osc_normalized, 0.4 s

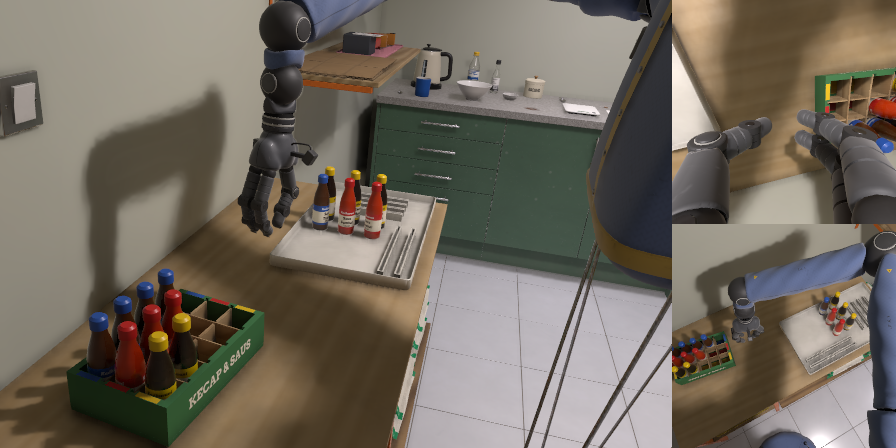R 717 -107 205, 2 9 -100, 22 97 9, 31, tips 0 -27 176, 15 26 178, -15 26 178. Base. Camera 288 879 663, 26 -88 -39, -95 -31 7

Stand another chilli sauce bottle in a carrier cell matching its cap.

[-0.130, -0.586, -0.013, -0.004, -0.001, -0.099, 0.60, 0.000, 0.000, 0.000, 0.000, 0.000, 0.000, 0.000, 0.000, 0.000, 0.000, 0.000, 0.000]
